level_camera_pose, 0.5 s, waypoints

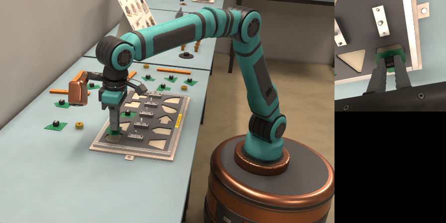R -123 585 1073, 0 100 1, -16 1 -99, 15. Camera 647, 3 44 90, 100 -6 0
R469646518500600501484501401015

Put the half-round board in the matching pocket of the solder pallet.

R469652518500600500484500401000
